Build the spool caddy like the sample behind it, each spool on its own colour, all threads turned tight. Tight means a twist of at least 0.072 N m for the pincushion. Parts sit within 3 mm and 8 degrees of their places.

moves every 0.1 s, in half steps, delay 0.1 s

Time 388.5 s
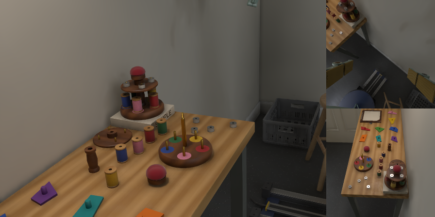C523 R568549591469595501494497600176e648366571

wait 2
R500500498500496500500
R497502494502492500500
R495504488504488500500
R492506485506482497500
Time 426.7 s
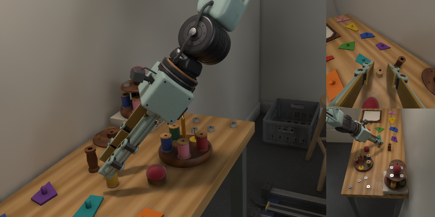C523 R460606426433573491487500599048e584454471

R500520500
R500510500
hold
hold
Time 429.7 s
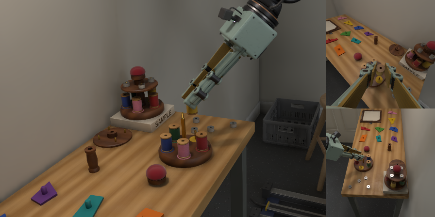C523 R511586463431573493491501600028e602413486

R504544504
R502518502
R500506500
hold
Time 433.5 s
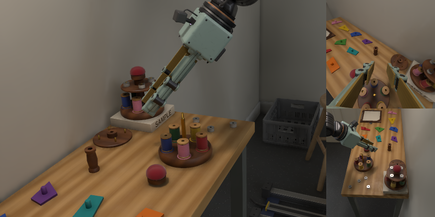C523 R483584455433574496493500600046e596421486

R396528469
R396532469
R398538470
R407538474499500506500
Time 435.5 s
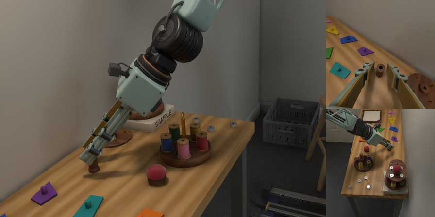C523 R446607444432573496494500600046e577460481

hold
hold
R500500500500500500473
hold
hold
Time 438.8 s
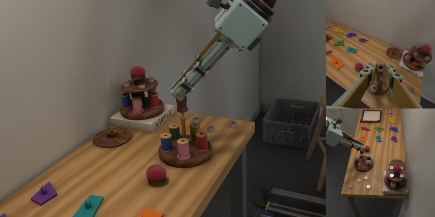C523 R504577455432573507511500599026e609410478

R500510500
R500514500
R498516500
R500516500
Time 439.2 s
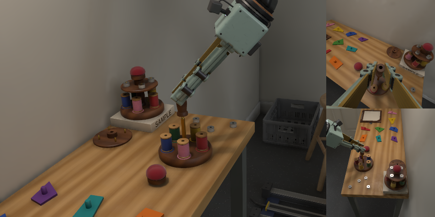C523 R504579455432573507511500599026e607412477

R500514500
R500512500
R500512500
R500516500
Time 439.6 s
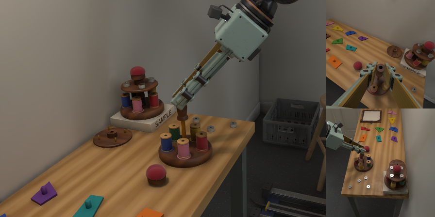C523 R504582455432573507511500599026e606415476

R500526500
R500536500
R500550500
R500558500
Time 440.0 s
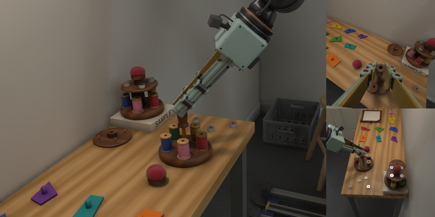C523 R504588455432573507511500599026e604418475

R500554500
R500548500
R502536500
R502526500
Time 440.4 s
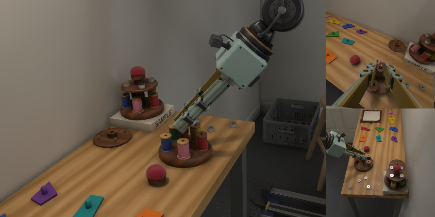C523 R504599455432573507511500599025e599427472

R500514500
R500508500
hold
hold
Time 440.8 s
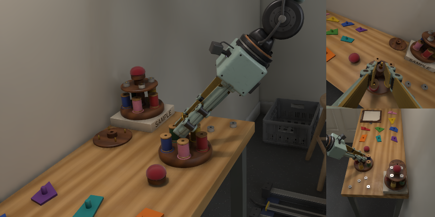C523 R504602455432573507511500599025e598430471

hold
hold
R500500500500500500510
R500500500500500500507
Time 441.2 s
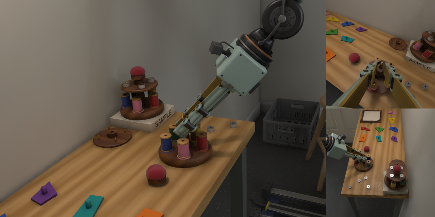C523 R504602455432573507511500599025e598430471

hold
hold
R500498500
R500488500
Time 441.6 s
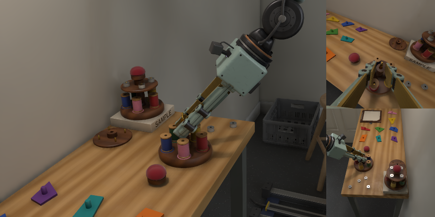C523 R504602455432573507511500599033e598430471

R500474500
R498450502
R492436505
R473440515500502500500
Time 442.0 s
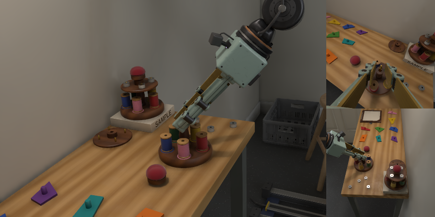C523 R504595455432573507511500599033e600426472

R451458527500506500510
R426486542500508498500
R413502549500508500500
R407518554500508500500
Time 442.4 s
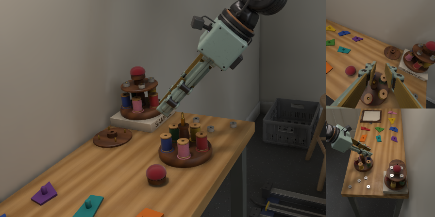C523 R493588461433573510515500599037e599421479

R409528554500508500500
R409532552500508502500
R411540550500508502500
R413542549500508502500
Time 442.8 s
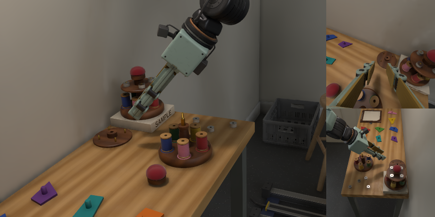C523 R474594472435574514521500598043e589430486

R415544549500508502500
R420550545498508504500
R430550540498506504500
R453540529
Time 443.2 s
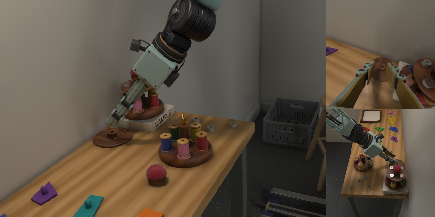C523 R457603481436575518527500596043e579444491

R473528515
R490514505500500504500
hold
hold
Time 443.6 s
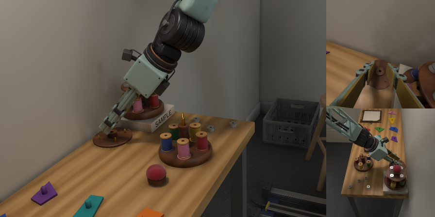C523 R452608484436574518528500596043e575452494

hold
R500508500
R500514500
R500518500
